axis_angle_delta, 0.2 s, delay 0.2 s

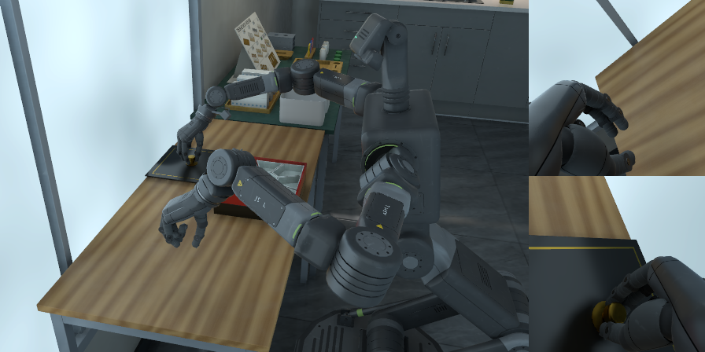R 673 -240 29, 0 0 -100, 71 71 0, 14, tips 16 33 126, 22 64 127, 4 59 127, -10 40 66, -22 39 60. L 466 373 166, 0 0 -100, -100 0 0, 23, tips 16 -28 125, 24 -66 125, 6 -66 125, -10 -41 66, -21 -39 59. Base. Camera 146 1173 797, 17 -86 -49, -98 -21 2

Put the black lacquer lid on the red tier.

right position: -1.2 0.6 6.7; rotation: 0.72 0.31 0.62 0.5; gripper: 0.0; thumb: -0.1 2.1 -0.7; index: -0.1 -1.0 -0.2; middle: 0.1 -0.8 -0.3; ring: 0.0 0.0 0.0; little: 0.0 0.0 0.0
left position: 0.0 0.0 0.0; gripper: 2.3; thumb: 0.0 0.0 0.0; index: 0.0 0.0 0.0; middle: 0.0 0.1 0.0; ring: 0.0 0.0 0.0; little: -0.1 0.0 -0.1
base: 0.0 0.0 0.0
